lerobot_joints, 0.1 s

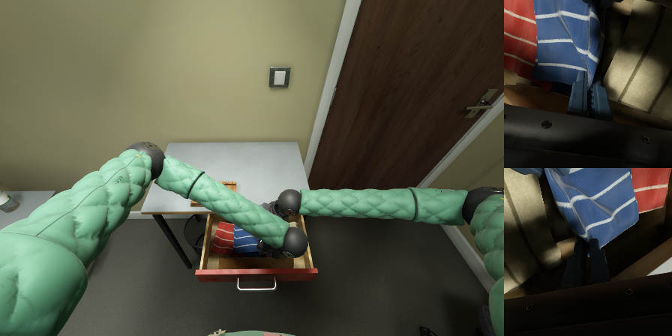R joints 57 45 -96 118 51 -48 -95, 566 -38 747, 12 46 -88, 5 88 46, 7. L joints 69 11 -119 114 49 -102 107, 476 -38 734, 31 42 -85, -5 -89 -46, 4. Torso joints 755. Base. Head 0 46. Camera 144 -3 1515, 69 0 -72, 0 -100 0
{"right_j1.pos": 56.8, "right_j2.pos": 44.5, "right_j3.pos": -96.3, "right_j4.pos": 117.7, "right_j5.pos": 51.4, "right_j6.pos": -48.2, "right_j7.pos": -95.3, "right_grip.pos": 6, "left_j1.pos": 68.9, "left_j2.pos": 11.1, "left_j3.pos": -118.6, "left_j4.pos": 113.8, "left_j5.pos": 49.1, "left_j6.pos": -102.4, "left_j7.pos": 107.2, "left_grip.pos": 4, "t1.pos": 755.4, "forward.pos": 0.0, "left.pos": 0.0, "turn_left.pos": 0.0, "pan.pos": 0.0, "tilt.pos": 45.9}

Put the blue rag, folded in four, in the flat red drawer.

{"right_j1.pos": 56.5, "right_j2.pos": 44.9, "right_j3.pos": -96.2, "right_j4.pos": 117.9, "right_j5.pos": 50.9, "right_j6.pos": -47.5, "right_j7.pos": -95.3, "right_grip.pos": 10, "left_j1.pos": 68.9, "left_j2.pos": 10.8, "left_j3.pos": -118.6, "left_j4.pos": 113.7, "left_j5.pos": 49.5, "left_j6.pos": -102.9, "left_j7.pos": 107.2, "left_grip.pos": 17, "t1.pos": 755.4, "forward.pos": 0.0, "left.pos": 0.0, "turn_left.pos": 0.0, "pan.pos": 0.0, "tilt.pos": 45.8}
